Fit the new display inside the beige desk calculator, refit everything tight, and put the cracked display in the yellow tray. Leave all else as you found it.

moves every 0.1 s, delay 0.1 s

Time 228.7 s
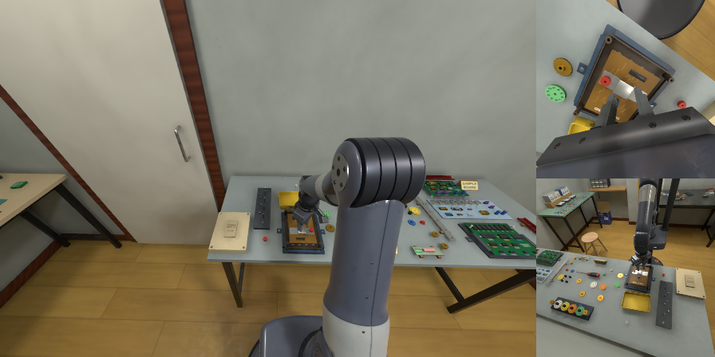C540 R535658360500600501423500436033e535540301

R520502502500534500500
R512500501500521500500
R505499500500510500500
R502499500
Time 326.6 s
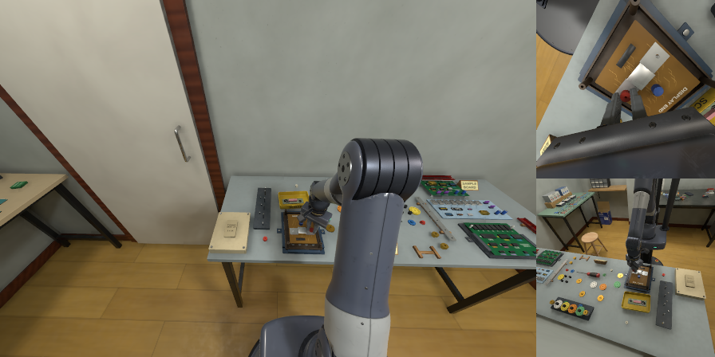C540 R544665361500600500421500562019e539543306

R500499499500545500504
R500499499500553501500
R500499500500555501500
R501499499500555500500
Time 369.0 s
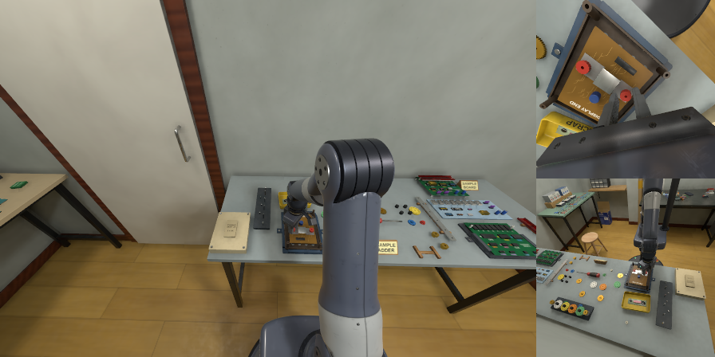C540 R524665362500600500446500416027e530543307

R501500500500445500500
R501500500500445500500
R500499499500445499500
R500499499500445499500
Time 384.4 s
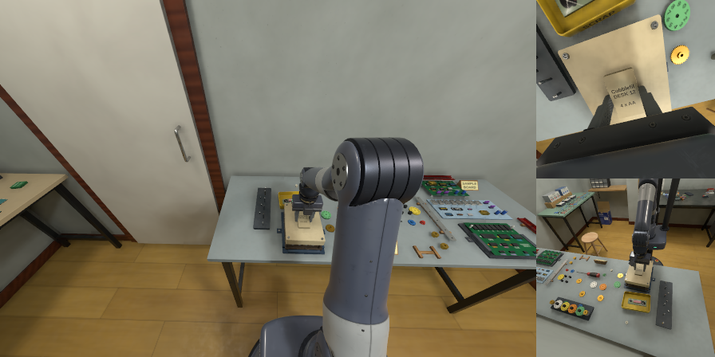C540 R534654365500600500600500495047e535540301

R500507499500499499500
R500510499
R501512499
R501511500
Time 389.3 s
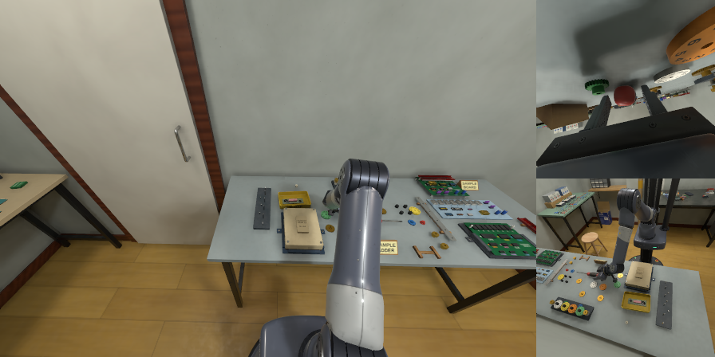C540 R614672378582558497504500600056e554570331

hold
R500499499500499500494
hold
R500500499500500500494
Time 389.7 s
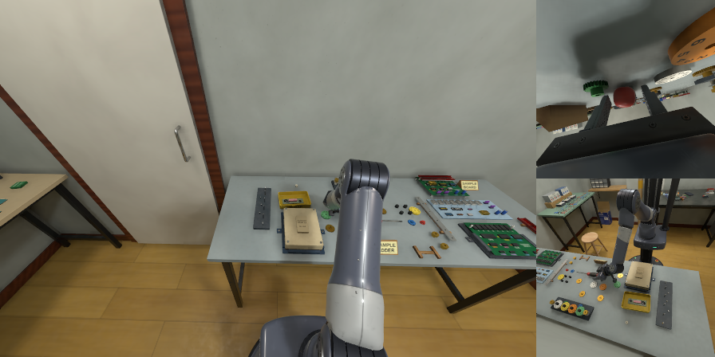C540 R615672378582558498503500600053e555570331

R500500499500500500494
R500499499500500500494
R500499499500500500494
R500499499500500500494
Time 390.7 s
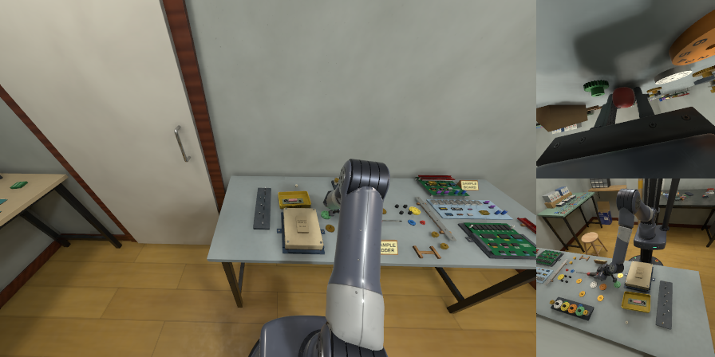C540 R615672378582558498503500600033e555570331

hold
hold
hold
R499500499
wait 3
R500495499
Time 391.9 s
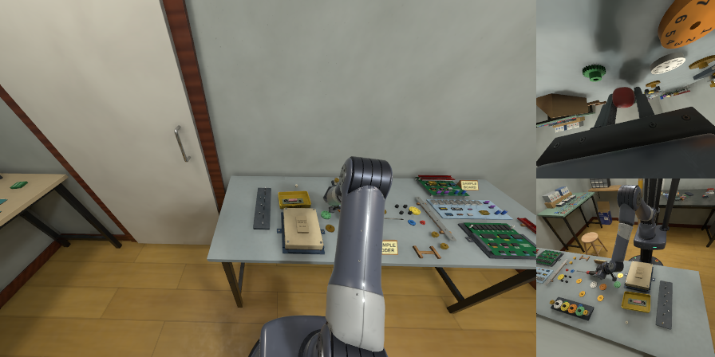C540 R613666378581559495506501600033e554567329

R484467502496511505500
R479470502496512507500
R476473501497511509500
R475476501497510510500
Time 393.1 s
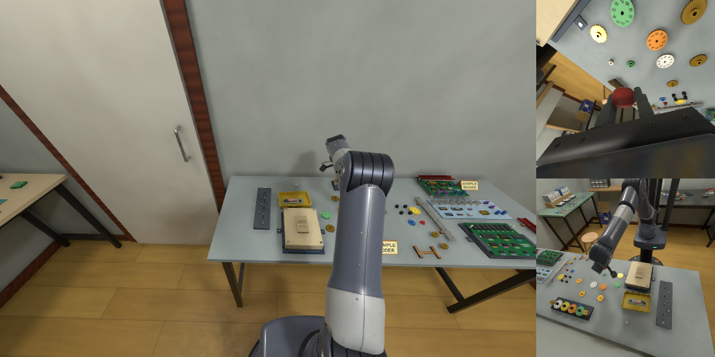C540 R585635382533586462536526590033e549561325

R489479502503503518500
R492479502504502519500
R495480502505501520500
R497483502507500519500
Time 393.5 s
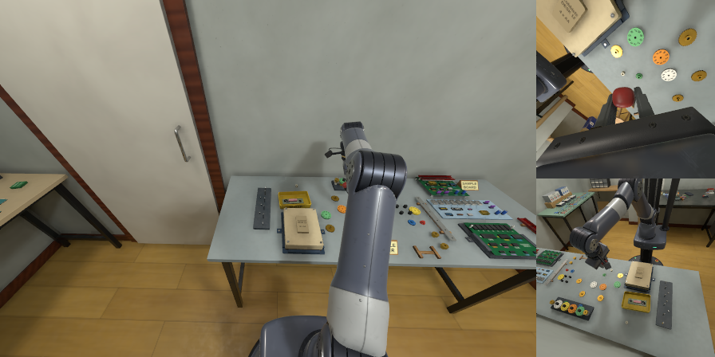C540 R580626383506594466532530590033e553559323

R499485501508499519500
R501489500509497519500
R503493500511497518500
R506499498511496517500
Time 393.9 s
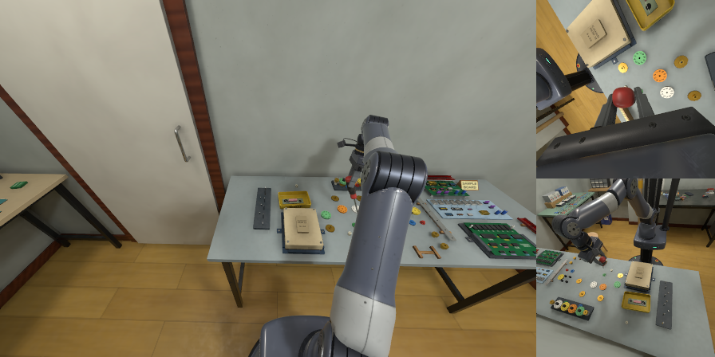C540 R580620384479595479520526594033e560558319

R509504497511495516500
R513509497512496514500
R514511496511496512500
R514512496510496510500
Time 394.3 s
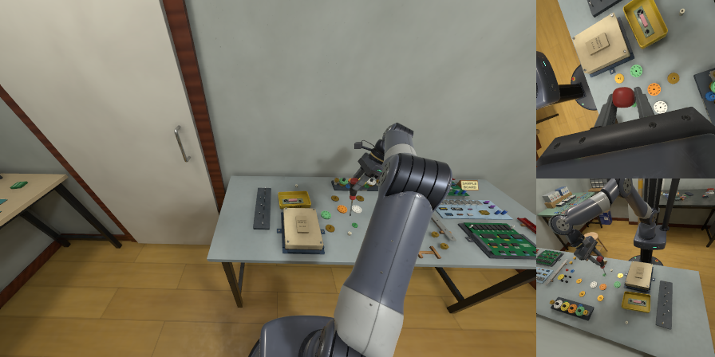C540 R585623383458590494510512599033e567557315

R514513497508496508500
R511514496506497505500
R507515497504498503500
R503514498
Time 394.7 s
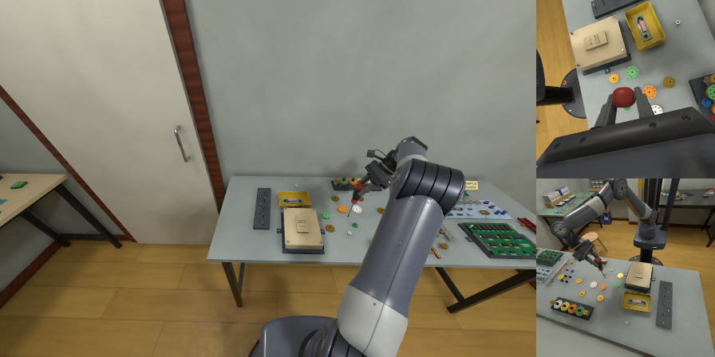C540 R590629382448586501504501600033e574560314

R501511499
R500507499500500500500
R499504499
hold
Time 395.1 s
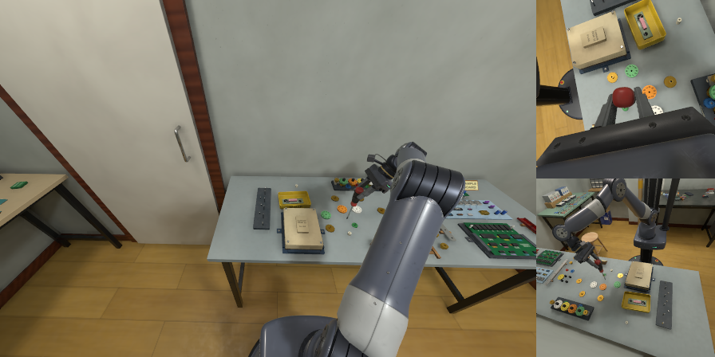C540 R591633382448585502503500600033e575561314

hold
R499504499500500500508
hold
R501504499500500498500
R502505499499500496500
R504505499499500491500
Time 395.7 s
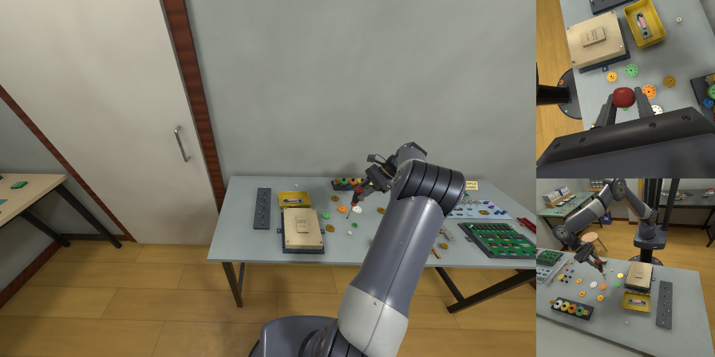C540 R591633382449586502503499600033e575561314

R505506499499500487508
R503506499499500484500
R501506499499500483500
R499506499499500483500
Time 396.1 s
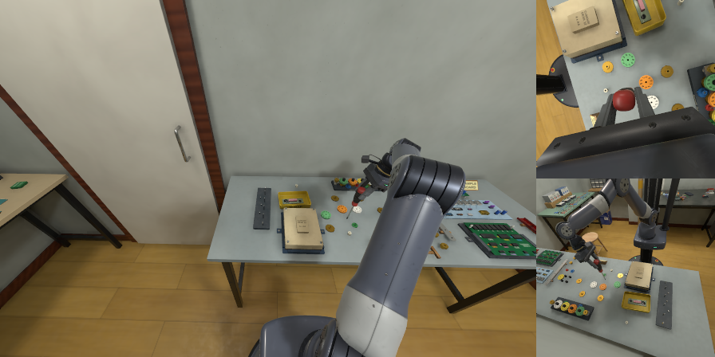C540 R593634382466594502503499600034e571557313

R498505499499500483500
R497504499499500483500
R497504499499500484500
R498504499499500488500
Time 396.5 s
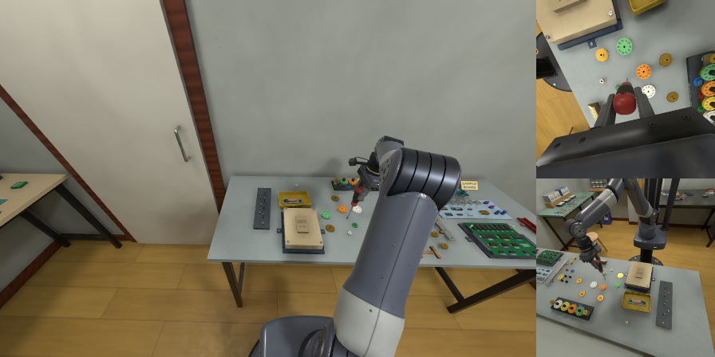C540 R592635382490599501503499600034e563551310

R499503499499500492500
hold
hold
hold
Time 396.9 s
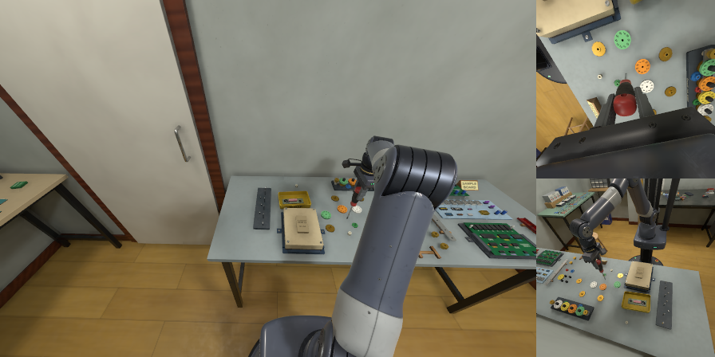C540 R592635382499600500503500600033e559549310

R500503499500500499490
hold
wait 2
R500500499
R500494499
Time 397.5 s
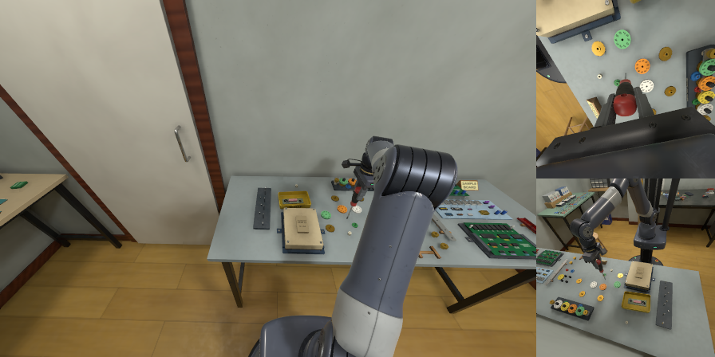C540 R592635382500600501503499600032e559549310

R500483499499499500500
R499470499500497500500
R493463499500490500500
R484460499500479500500
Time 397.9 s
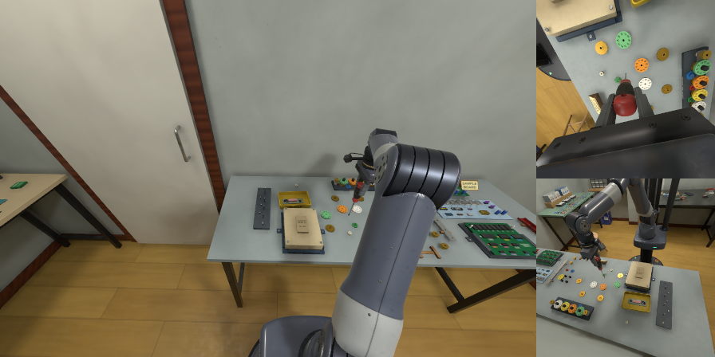C540 R591626382500600500499500600032e558548308

R471467500500469500500
R456478501500462500500
R447490501500458500500
R444499501500457500500
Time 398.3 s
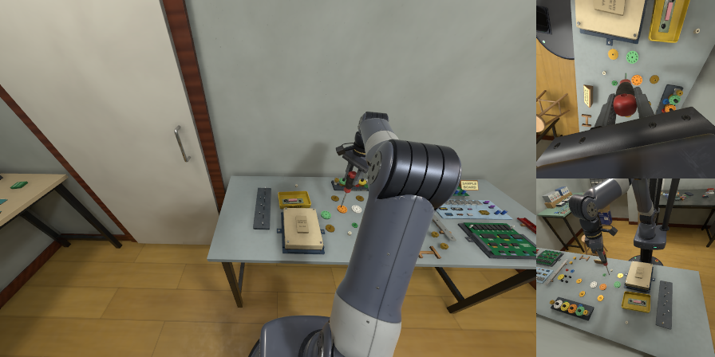C540 R576614383500600500451500587032e552543304

R447503501500460500500
R454503501500465500500
R465503500500472501500
R479501500500483501500
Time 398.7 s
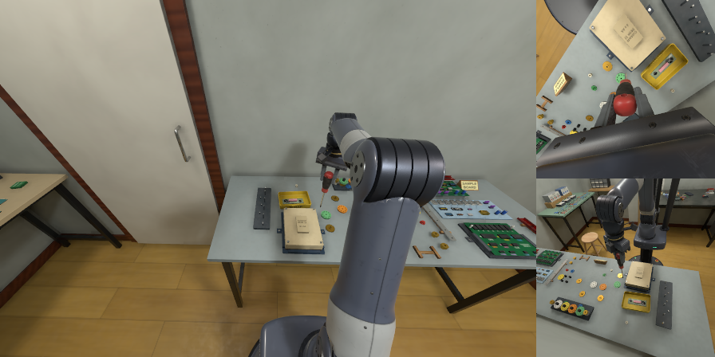C540 R554616384500600500411500546032e543541302

R490500500500492500500
hold
hold
hold
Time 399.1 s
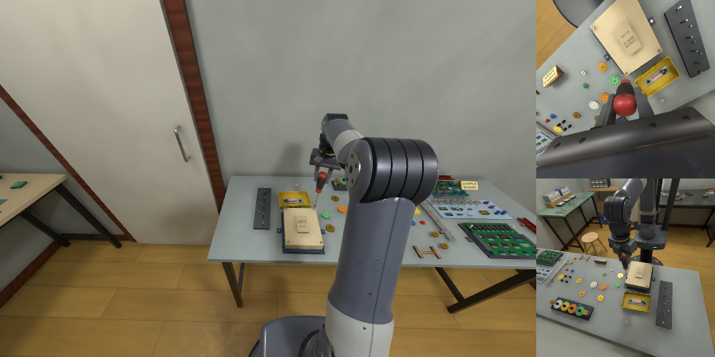C540 R550616384500600500407500536032e541541302

hold
R501506502
R502512504
R501511503
R501507500
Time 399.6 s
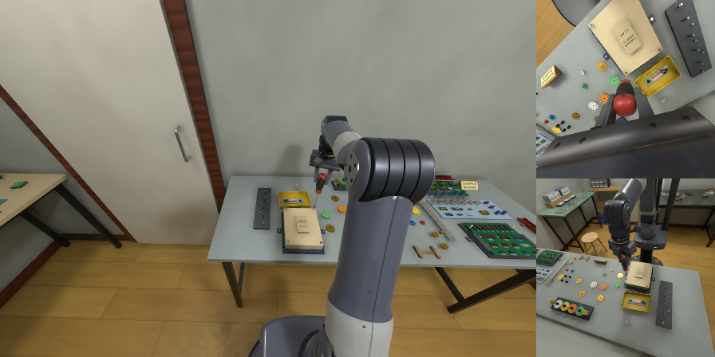C540 R551619385500600500407500536032e541542304

R500505499500505500500
R500505499500514500500
R500504499500532501500
R500503499500549501500
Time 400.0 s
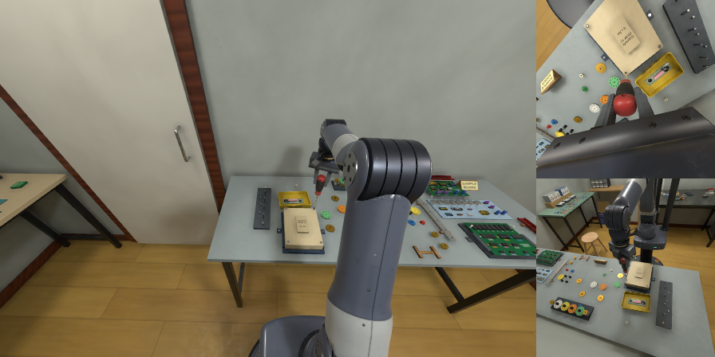C540 R551621385500600500411500545032e541542304

R499503500500556501500
R499503500500558500500
R500503500500558500500
R501503500500558501500
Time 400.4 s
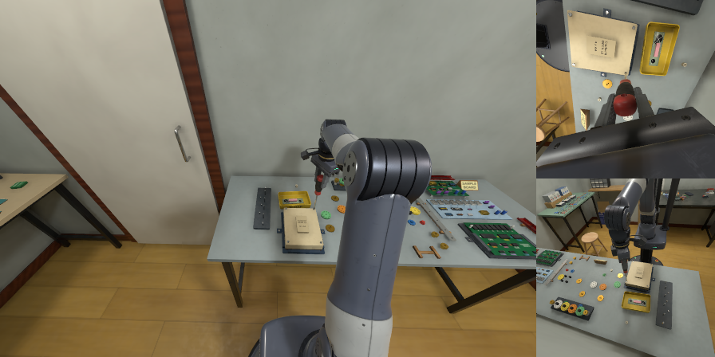C540 R550621386500600500469500595032e541542305

R501503500500559501500
R500503500500558501500
R501503500500558500500
R501503500500558501500
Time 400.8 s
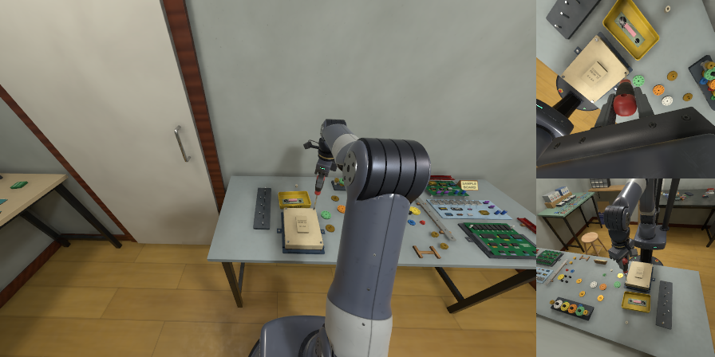C540 R551621386500600500554500584032e541542305

R501503500500558501500
R501503499500557501500
R501503499500557500500
R501503499500558501500
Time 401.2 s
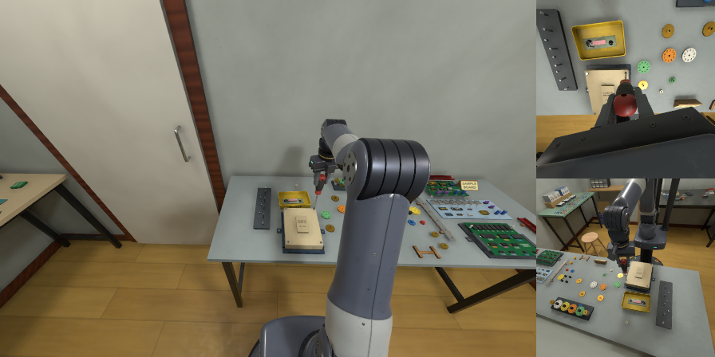C540 R551621386500600500599500513032e541543305

R501503499500558501500
R501503498500558501500
R501503498500558501500
R501503498500559501500
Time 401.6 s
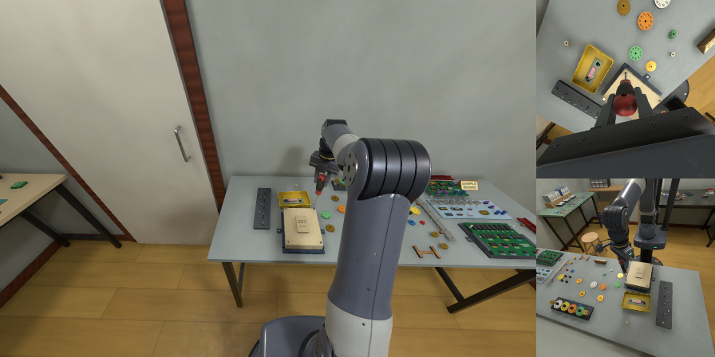C540 R551621386500600501574501432032e541542305

R500503498500558500500
R500503498500558500500
R500503498500558501500
R500503498500558501500
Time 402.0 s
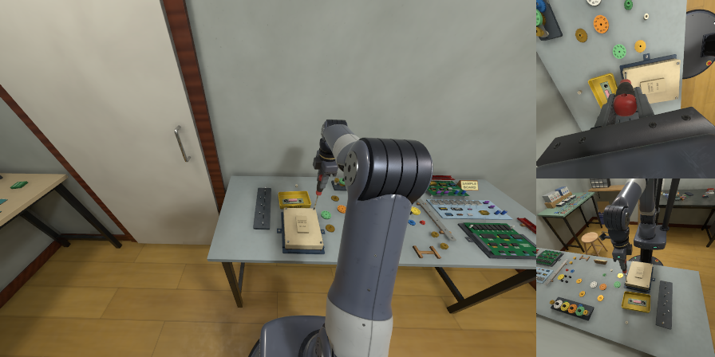C540 R551621386500600501495501400032e541542304

R499503499500558501500
R499503499500558501500
R499503499500558501500
R499503499500555501500
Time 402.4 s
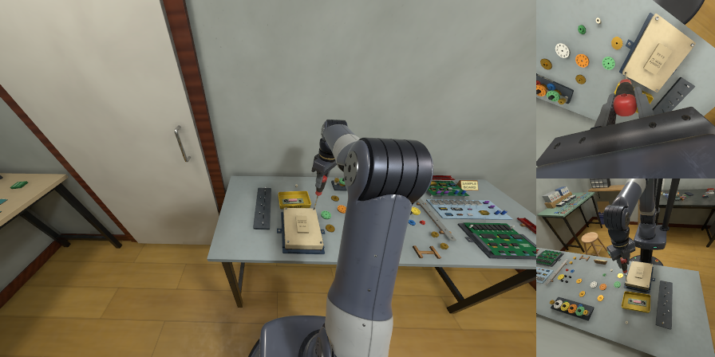C540 R551621386500600500420500439032e541542304

R499503499500533500500
R500503499500512500500
hold
hold
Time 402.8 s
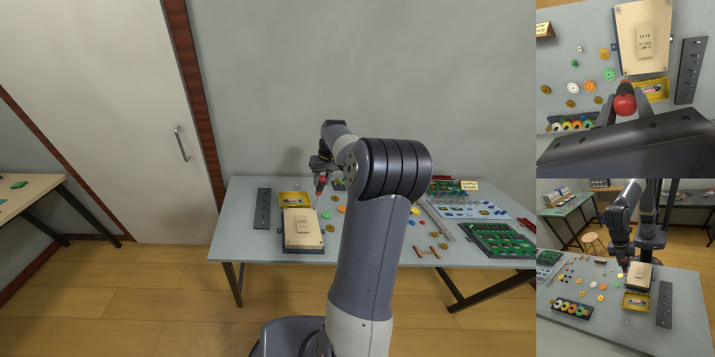C540 R551621385500600500401500487032e541542304

R500498499500495500500
R500493499500489500500
R500492499500482500500
R501496499500474500500
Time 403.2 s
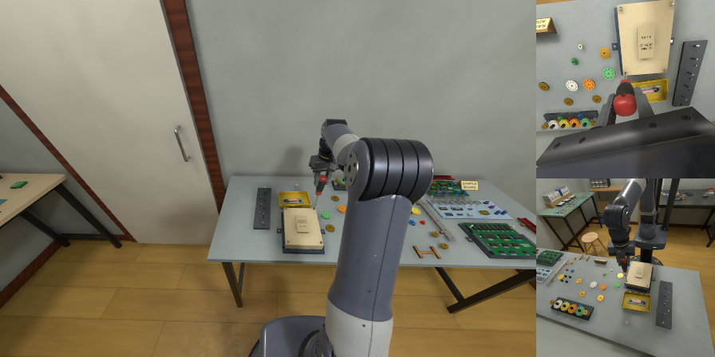C540 R551620385500600500402500480032e541542304

R501498500500461500500
R501499500500449500500
R501499500500444500500
R501499500500443499500
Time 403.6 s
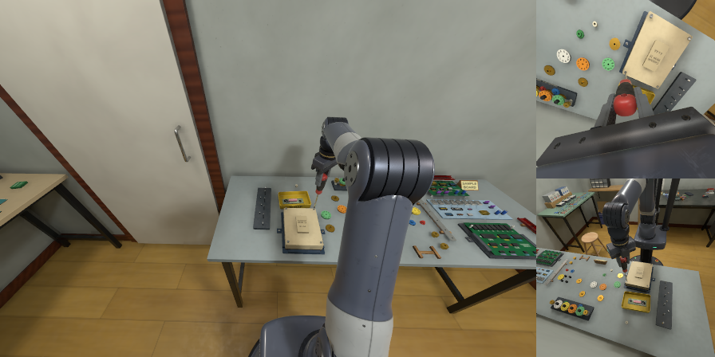C540 R551619385500600500429500429032e541542304

R501499500500443499500
R500499500500443500500
R500499500500443500500
R500499499500443500500
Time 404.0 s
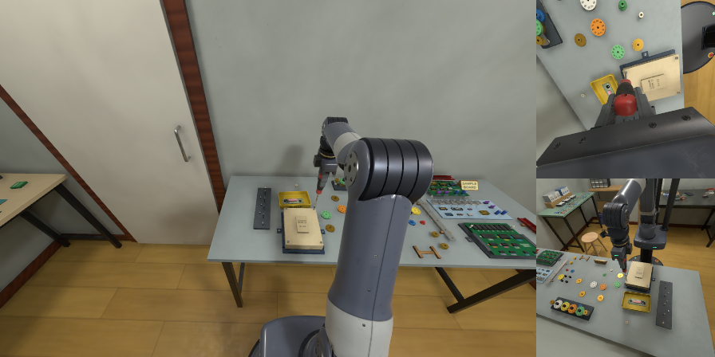C540 R551619386500600500508500400032e541542304

R500499499500442499500
R500500500500443499500
R500500500500443500500
R500499500499442500500
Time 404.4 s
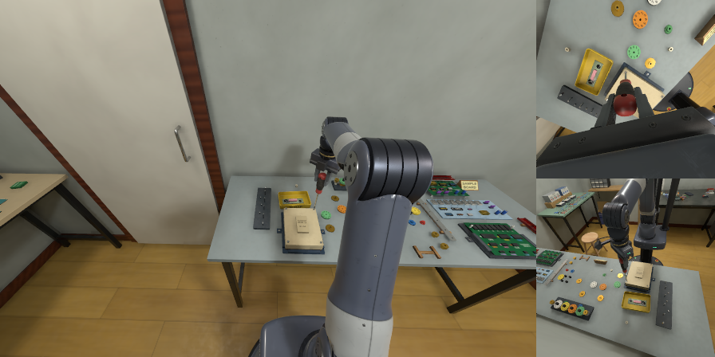C540 R551619386500600500581500442032e541542304

R500499499500443499500
R499499499500443499500
R499499499500443500500
R499499499500443500500
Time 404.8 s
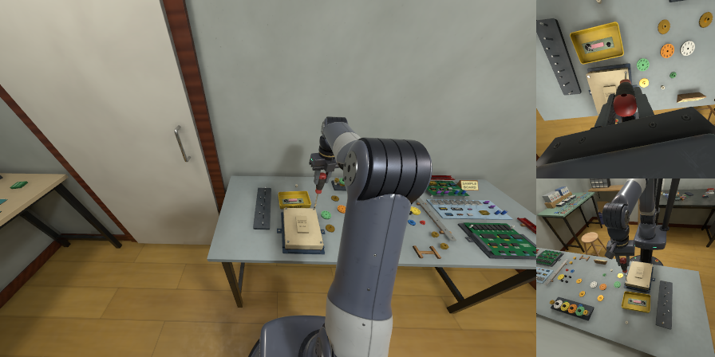C540 R551619386500600500597500525032e541542304

R500499498500443500500
R500499498500443499500
R500499498500443499500
R500500498500446500500
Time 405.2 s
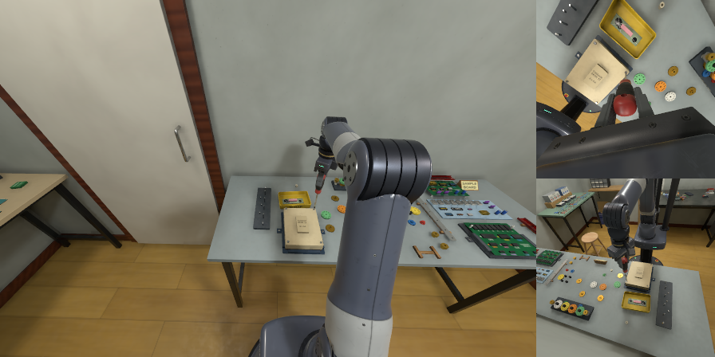C540 R551619386500600500543500590032e541542304

R500501499500459500500
R500503499500475500500
R500505499
R501507499500504500500
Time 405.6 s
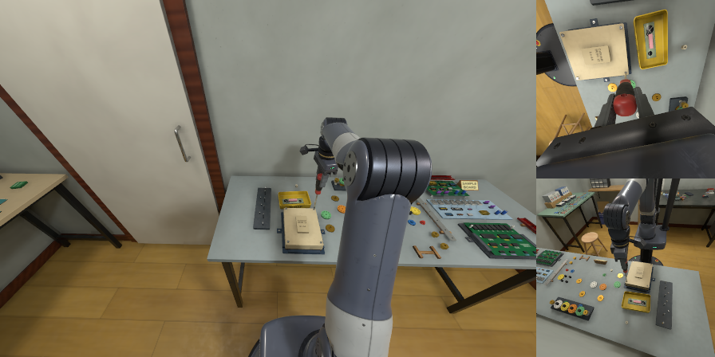C540 R550620386500600500483500598032e541542304

R501505499500527500500
R500504500500547500500
R500504500500556500500
R501504500500558501500
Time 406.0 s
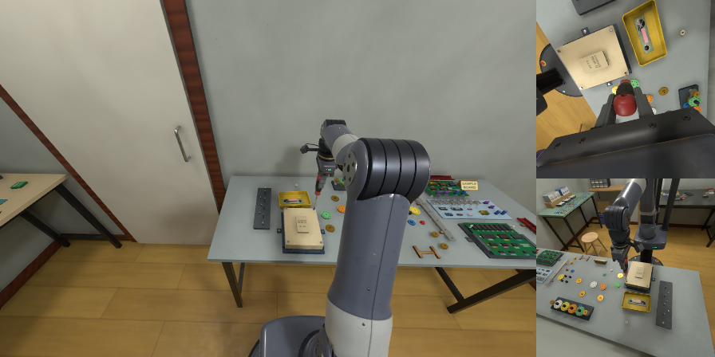C540 R551621386500600500518500598032e541542305

R501504499500557501500
R501504499500557501500
R501504499500558500500
R501504499500558501500
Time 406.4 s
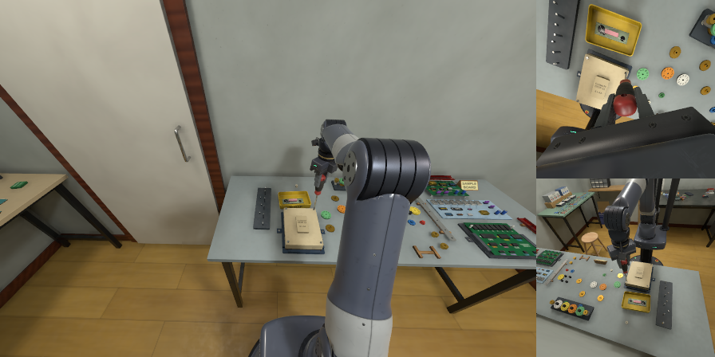C540 R551621386500600501586500551032e541542305

R501504499500558501500
R501504499500559501500
R501504499499557501500
R501504499500557501500
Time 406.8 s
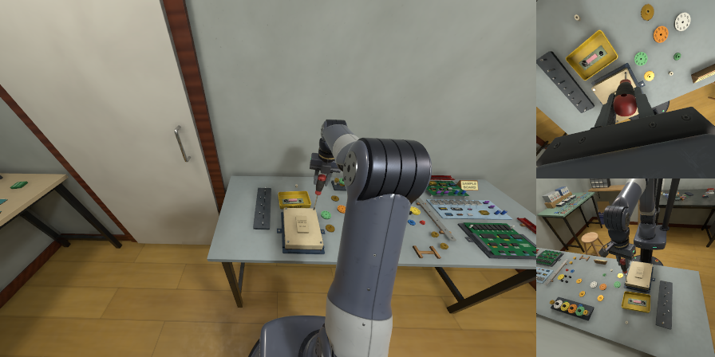C540 R551621386500600501594500466032e541542305

R501504498500558501500
R501504498500559501500
R500503498500559501500
R500503498500557501500
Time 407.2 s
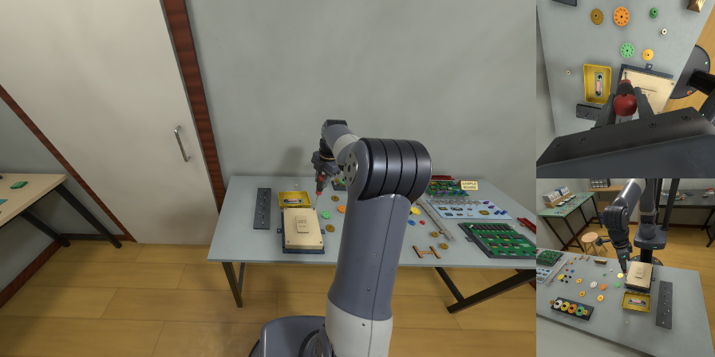C540 R552621386500600501535501407032e541542305

R500503498500558501500
R500503499500558501500
R499503499500558501500
R499503499500559501500
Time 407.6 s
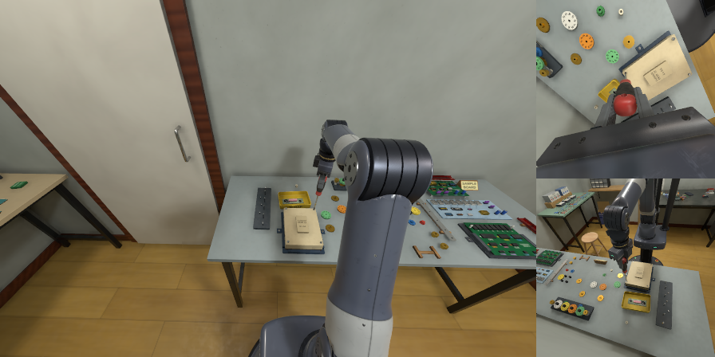C540 R551622386500600500453500412032e541542304

R499503499500558500500
R499503499500554501500
R500503499500533501500
R500503499500512500500
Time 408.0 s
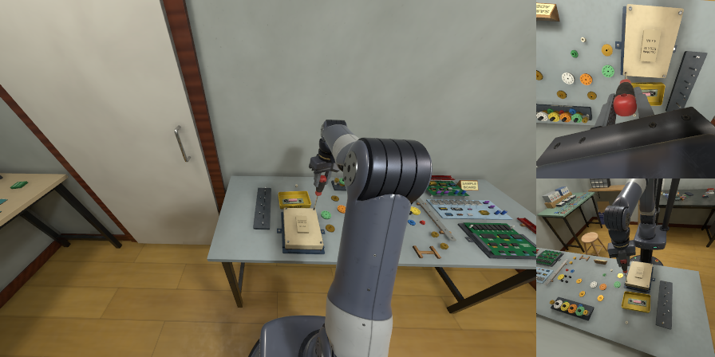C540 R551622385500600500403500477032e541542305

R500503499500503500500
hold
R500502499500500500500
R500498499500495500500
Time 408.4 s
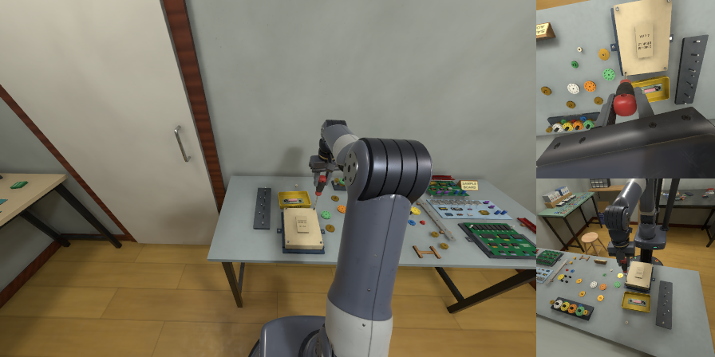C540 R551622385500600500401500488032e541542304

R500494499500489500500
R501492499500482500500
R501495499500474500500
R501498499500461500500
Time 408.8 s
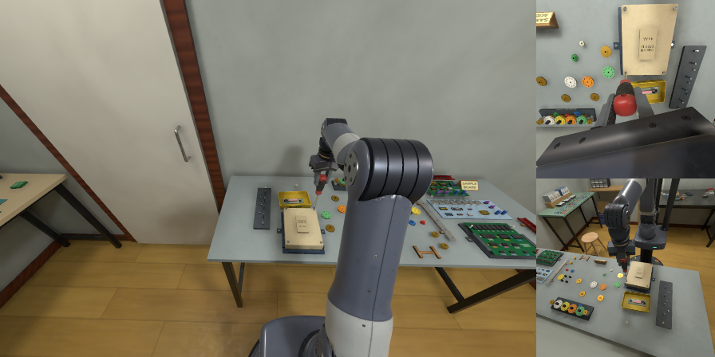C540 R551620385500600500404500472032e541542304

R501499500500450500500
R501499500500444500500
R501499500500443500500
R501499500500443500500
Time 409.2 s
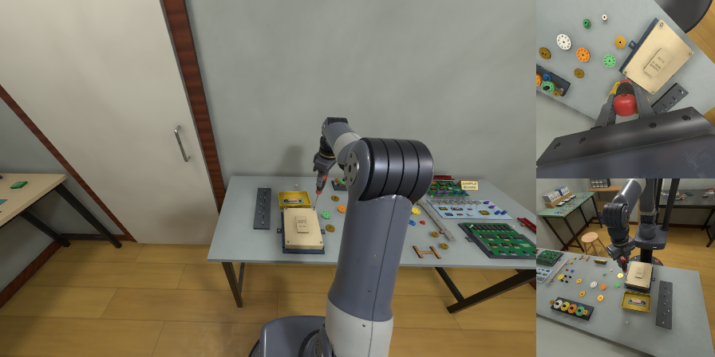C540 R551620385500600500446500416032e541542304

R501499500500442499500
R500499500500443499500
R500499500500443500500
R500500500500443500500
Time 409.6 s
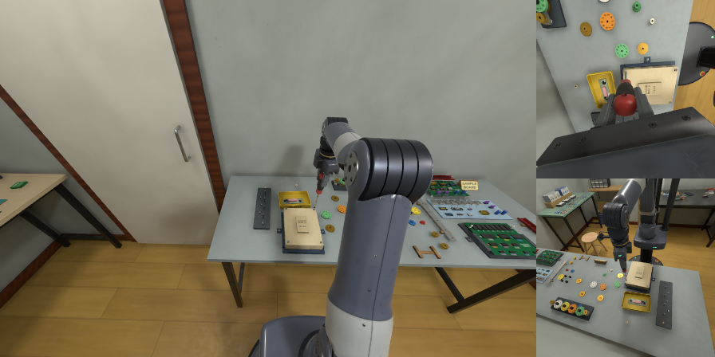C540 R551619386500600500530500404032e541542304

R500500500500443500500
R499499499500443499500
R499499499500443499500
R499499499500443500500
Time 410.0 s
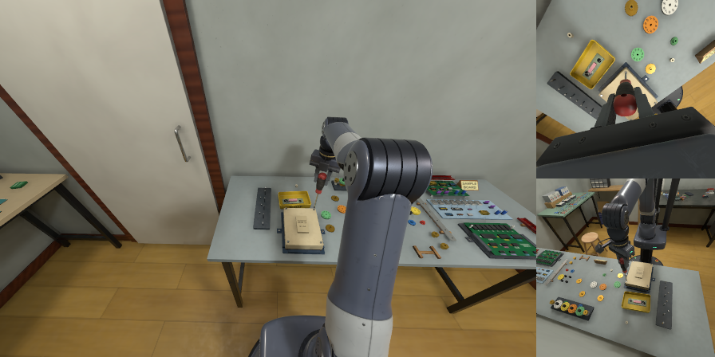C540 R551620386500600500592500461032e541542304

R500499499499443500500
R500499499500443499500
R499500499500442499500
R499499499500442500500
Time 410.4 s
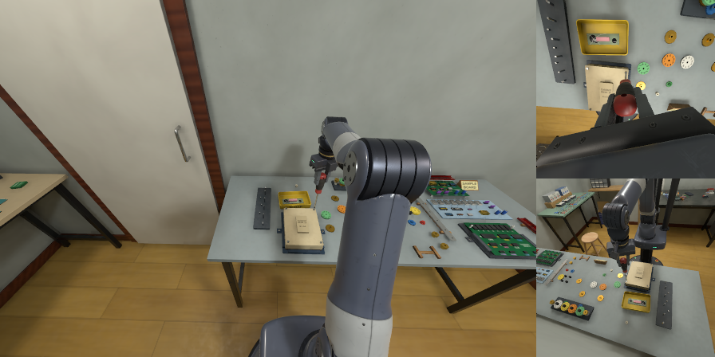C540 R551620386500600500589500545032e541542305

R500499499500443500500
R500499498500444500500
R500499498500445499500
R500501498500458499500
